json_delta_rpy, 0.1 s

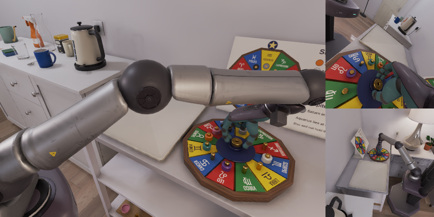R 581 -256 60, 0 0 -100, -13 99 0, 37, tips 15 21 125, 24 73 125, 7 72 125, -10 40 66, -22 39 59. Base. Camera 134 -420 462, 56 62 -55, 73 -69 -3

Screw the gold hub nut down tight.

{"arm": {"position": {"x": 0.1, "y": 0.1, "z": -0.8}, "rotation": {"roll": 0.0, "pitch": 0.0, "yaw": -0.5}, "grip": 0.30, "thumb": {"thumb_x": 0.0, "thumb_y": 2.0, "thumb_z": 0.0}, "index": {"index_x": 0.0, "index_y": -3.0, "index_z": 0.0}, "middle": {"middle_x": 0.0, "middle_y": -2.0, "middle_z": 0.0}}}
